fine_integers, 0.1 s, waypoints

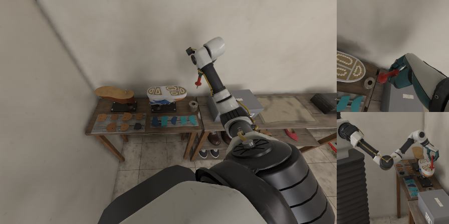R 506 -520 324, 0 0 -100, 79 -62 0, 10, tips 16 34 124, 22 60 125, 4 58 125, -12 54 122, -27 56 109. Base. Head -30 52. Camera 58 -43 754, 54 -31 -79, -50 -87 0
50620,-52037,32410,-28233,-13741,19,966,1573,3417,12395,2185,5960,12508,448,5805,12502,-1242,5351,12199,-2732,5580,10905,0,0,0,-5196,9017

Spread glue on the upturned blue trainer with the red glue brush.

50518,-52108,31309,-28158,-13861,26,0,1822,5822,11398,1992,4219,11843,413,4889,12053,-1243,5345,12200,-2726,5577,10907,7,2,3,-5021,8989
